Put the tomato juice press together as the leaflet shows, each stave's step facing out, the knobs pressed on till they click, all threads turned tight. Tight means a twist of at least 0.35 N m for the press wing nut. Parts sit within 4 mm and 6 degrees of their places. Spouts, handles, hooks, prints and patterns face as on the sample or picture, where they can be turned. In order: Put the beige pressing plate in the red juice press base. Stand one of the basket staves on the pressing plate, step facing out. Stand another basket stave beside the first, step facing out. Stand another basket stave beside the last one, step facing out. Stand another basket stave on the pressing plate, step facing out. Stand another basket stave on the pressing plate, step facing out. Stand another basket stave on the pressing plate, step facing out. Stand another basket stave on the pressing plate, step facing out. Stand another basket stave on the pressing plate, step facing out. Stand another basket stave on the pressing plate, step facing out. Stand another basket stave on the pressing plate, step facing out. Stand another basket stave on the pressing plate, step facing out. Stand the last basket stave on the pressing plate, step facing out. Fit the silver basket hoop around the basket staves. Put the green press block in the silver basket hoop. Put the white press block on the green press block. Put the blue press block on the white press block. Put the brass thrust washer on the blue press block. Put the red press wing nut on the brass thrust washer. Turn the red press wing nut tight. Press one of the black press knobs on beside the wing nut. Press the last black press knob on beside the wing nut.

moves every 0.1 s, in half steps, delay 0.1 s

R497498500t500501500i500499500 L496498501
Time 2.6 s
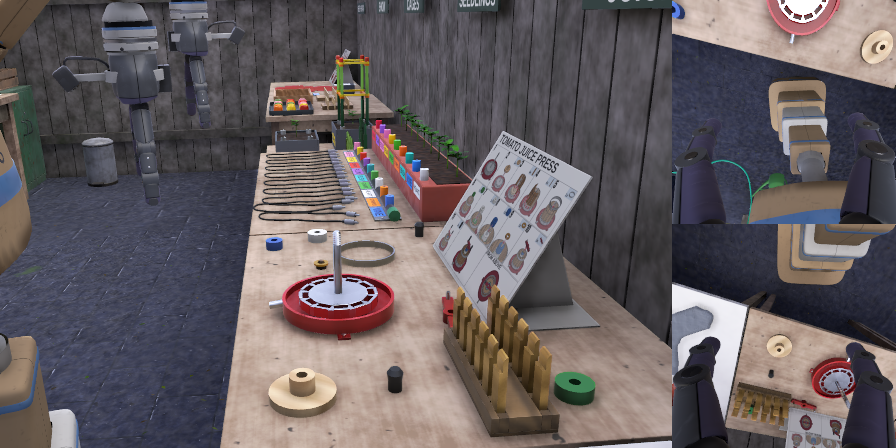C518 R440542445500600500466500594126t500426646i500574647e434463390 L440534525500600500534500406126t500575646i500426647e385461544

R503506503501498499500t500512500i500488500
R512522505503494497500
R526544508506490495500t500511500i500489500
R542566514510484491500t500507499i500490499
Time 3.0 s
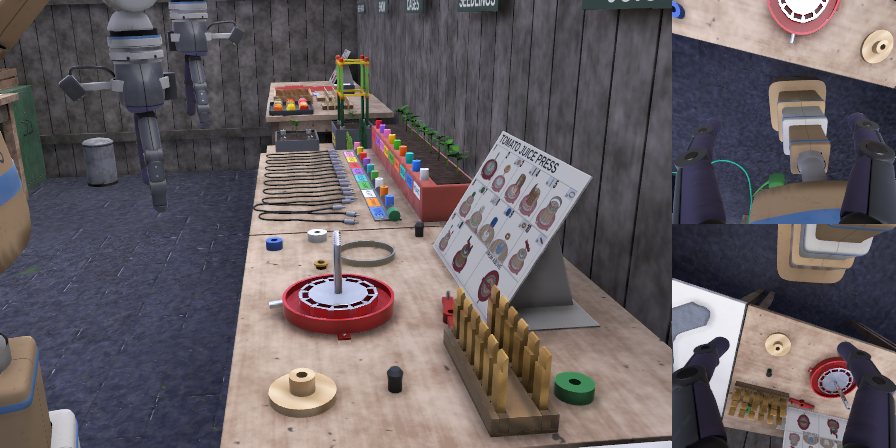C518 R442545445501600501463499593110t500436646i500563647e436464390 L440534525500600500534500406126t500575646i500426647e385461544

R554582516512480486500t500506500i500489500
R559590517514478485500t500505500i500489500 L497498500
R560594519515478484500t500506500i500488500e541560504
R561594517514478482500t500507500i500489500
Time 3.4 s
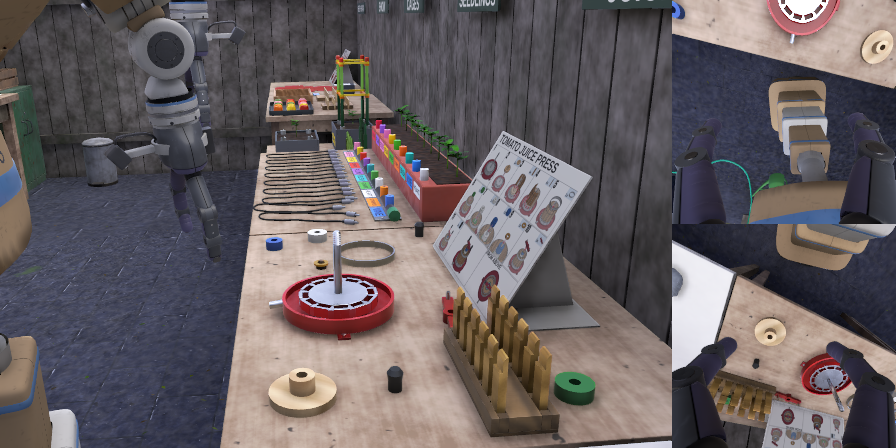C518 R454564449508599511449495586091t500444646i500551647e445475390 L440534525500600500534500406126t500575646i500426647e385461544

R564596518512478481500t500508500i500489500
R563594519512480481500t500508500i500488500
R563596519512478481500t500508500i500495500
R564596518511478479500t500508500i500495500
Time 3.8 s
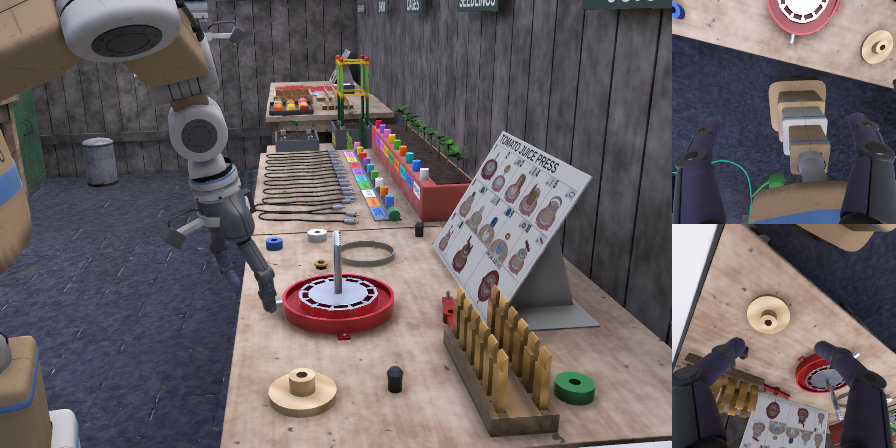C518 R469586453518596521435495576068t500453646i500538647e452490391 L440534525500600500534500406126t500575646i500426647e385461544

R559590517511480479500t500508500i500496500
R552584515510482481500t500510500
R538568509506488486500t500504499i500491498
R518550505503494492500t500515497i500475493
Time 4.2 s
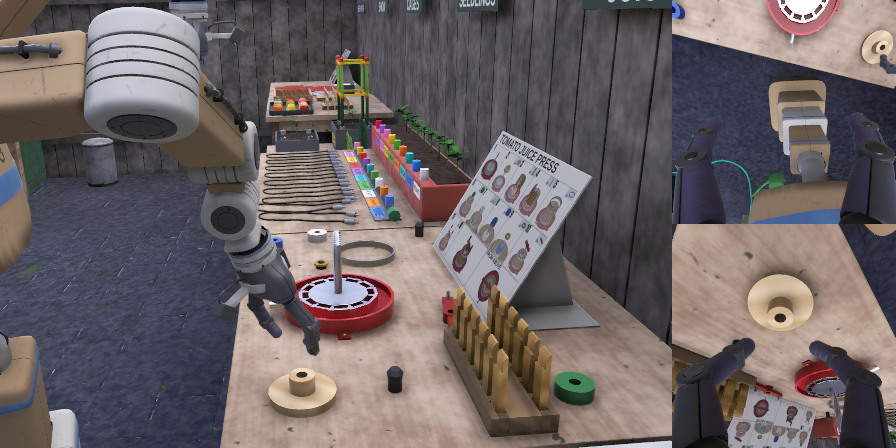C518 R481605457525592530425499566054t500463646i500534647e457507391 L440534525500600500534500406126t500575646i500426647e385461544

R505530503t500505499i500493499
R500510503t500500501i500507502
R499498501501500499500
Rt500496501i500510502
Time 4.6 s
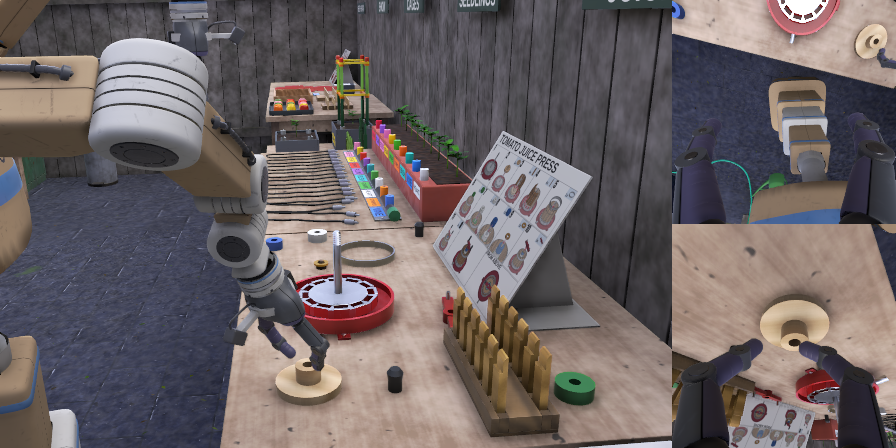C518 R483611457527591532424500565041t500469646i500527646e457513391 L440534525500600500534500406126t500575646i500426647e385461544

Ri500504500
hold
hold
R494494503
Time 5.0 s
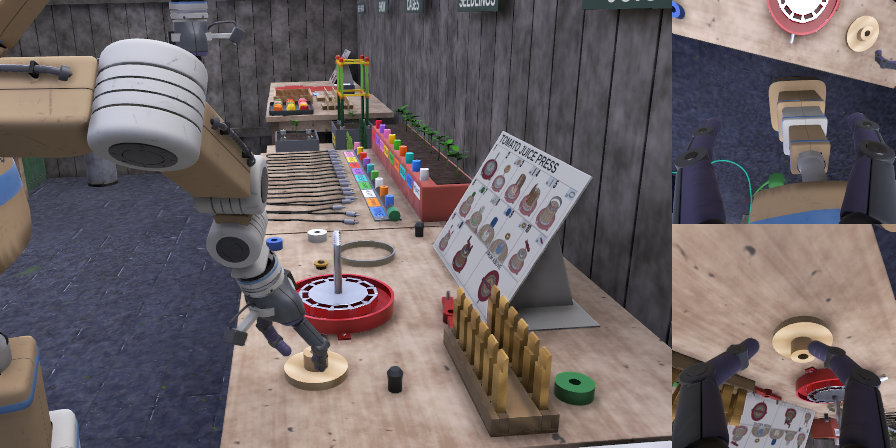C518 R483611457527591532424500565050t500466646i500533647e457513391 L440534525500600500534500406126t500575646i500426647e385461544

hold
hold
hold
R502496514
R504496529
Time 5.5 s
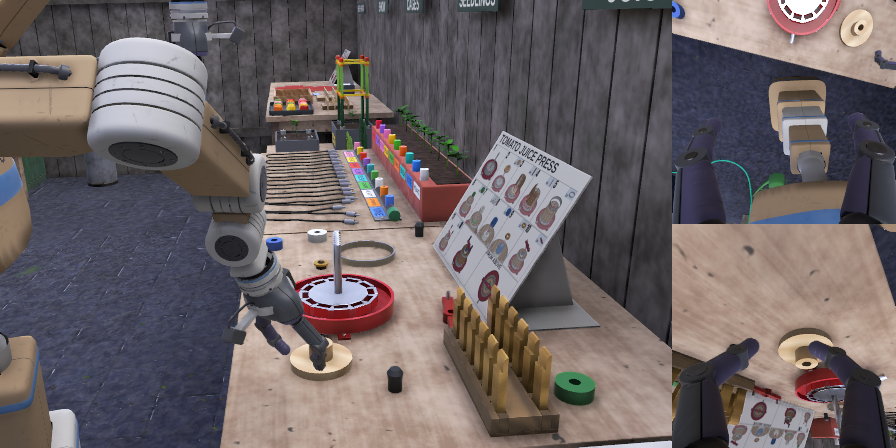C518 R483610457527591532424500565050t500466646i500533647e457513391 L440534525500600500534500406126t500575646i500426647e385461544

R508496544
R511496557
R512498564
R512498564
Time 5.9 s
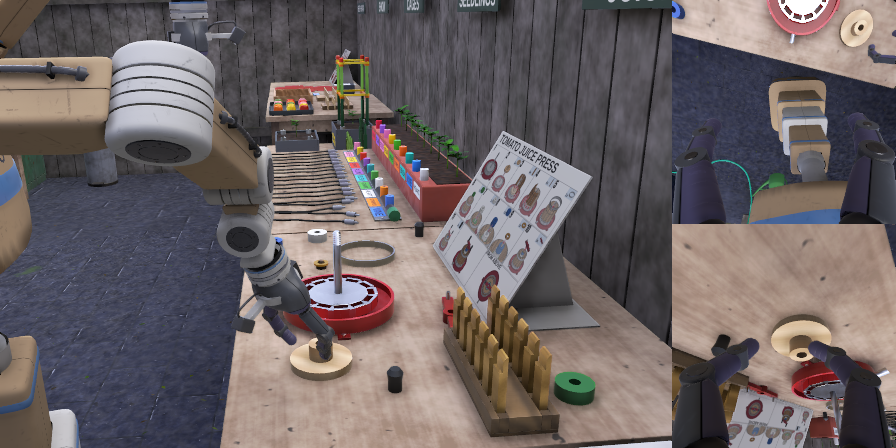C518 R485610466527591532424500565050t500466646i500533647e458514399 L440534525500600500534500406126t500575646i500426647e385461544

R512498559
R510502550
R504518534
R502532517t500505500i500495500
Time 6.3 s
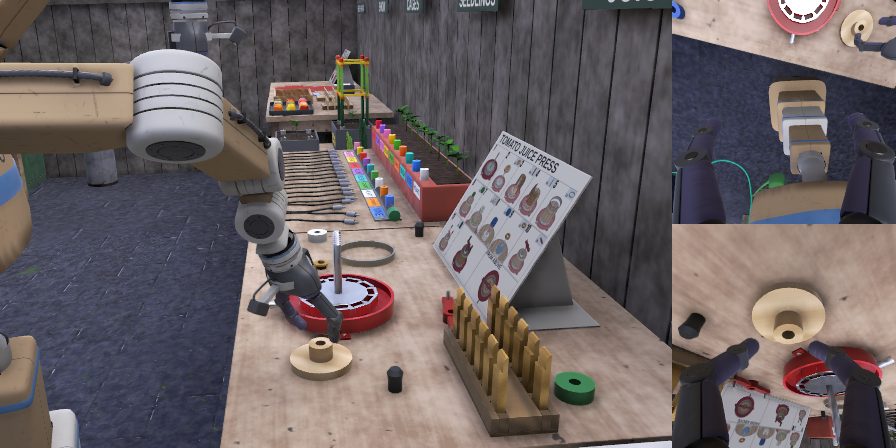C518 R489611479527591532424500565050t500466646i500533647e458516412 L440534525500600500534500406126t500575646i500426647e385461544

R498536504
R497528500t500505500i500495500
R499514499t500505500i500495500
Rt500505500i500495500
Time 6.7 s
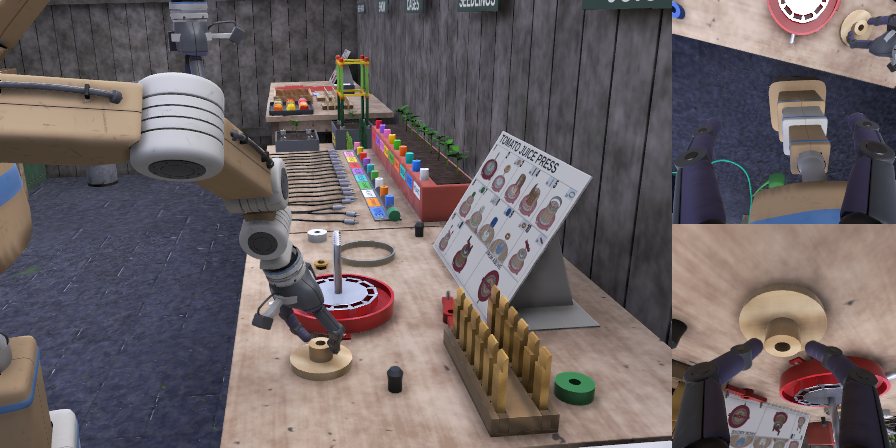C518 R489618481527591532424500565042t500471646i500529647e457522415 L440534525500600500534500406126t500575646i500426647e385461544

Rt500505500i500495500
Rt500500499i500495500
Rt500501500i500499500
Rt500508498i500489497
Rt500517495i500479492
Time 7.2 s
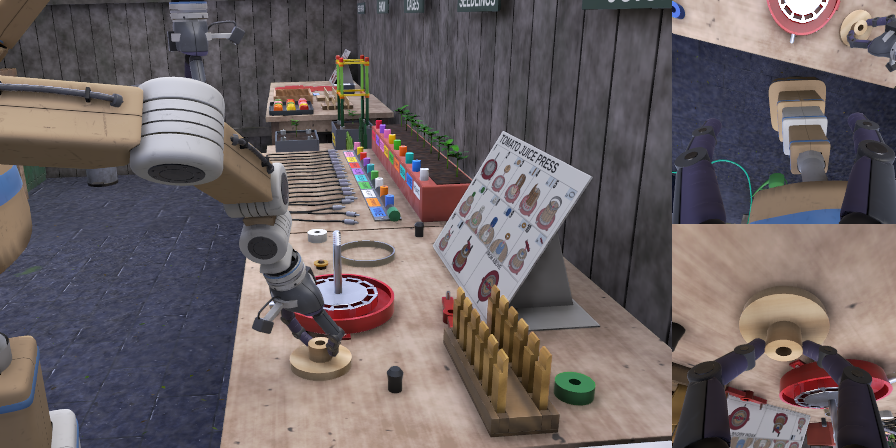C518 R489619481527591532424500565034t500474646i500524647e457523415 L440534525500600500534500406126t500575646i500426647e385461544

Rt500521492i500471488
hold
R497496497t500520492i500471488
hold
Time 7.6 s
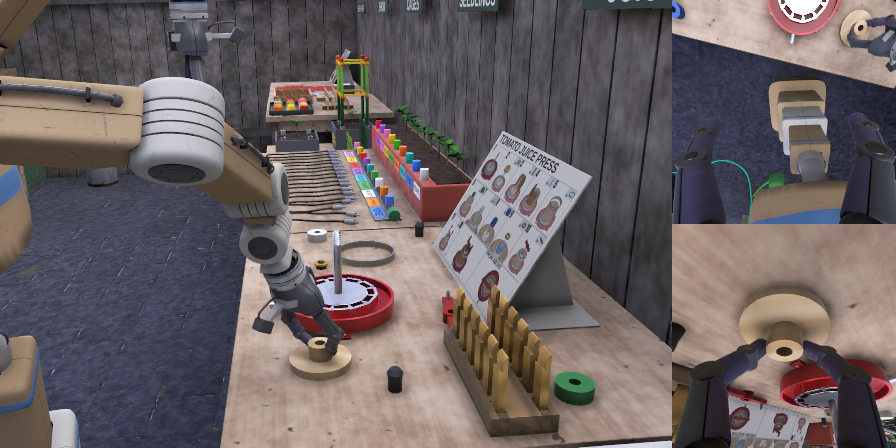C518 R489619481527591532424500565030t500477645i500523646e457523415 L440534525500600500534500406126t500575646i500426647e385461544

Rt500519493
hold
hold
R497480500
R496462498
